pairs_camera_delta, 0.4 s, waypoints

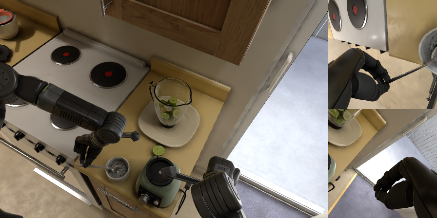R 129 201 631, 4 64 77, 40 -72 57, 0, tips 15 42 124, 23 50 126, 6 50 125, -10 42 60, -21 40 55. L -268 186 799, -40 89 22, 51 41 -75, 0, tips 14 -40 124, 23 -52 124, 6 -53 126, -10 -43 56, -22 -42 51. Camera 883, 7 -59 -80

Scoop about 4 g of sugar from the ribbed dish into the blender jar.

R: position x=+0 y=+0 z=+0 thumb thumb_x=+1 thumb_y=+4 thumb_z=-1 index index_x=+0 index_y=-2 index_z=+0 middle middle_x=+0 middle_y=-2 middle_z=-1 ring ring_x=+0 ring_y=+0 ring_z=+0 little little_x=+0 little_y=+0 little_z=-1 | L: position x=-1 y=+0 z=+0 rotation rx=-0.1 ry=+0.1 rz=+0.4 thumb thumb_x=+1 thumb_y=-16 thumb_z=-7 index index_x=-2 index_y=+8 index_z=-3 middle middle_x=+0 middle_y=+7 middle_z=-4 ring ring_x=+0 ring_y=+0 ring_z=+0 little little_x=+0 little_y=+0 little_z=+0
